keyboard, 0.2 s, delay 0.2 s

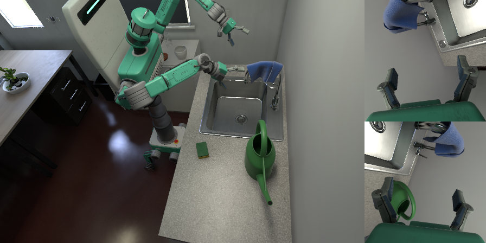R 134 839 876, 74 67 5, 66 -75 5, 116. L 215 838 1208, 63 67 -39, -57 74 36, 116. Base. Camera 1217, -13 79 60, 99 17 0

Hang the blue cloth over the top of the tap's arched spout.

esc
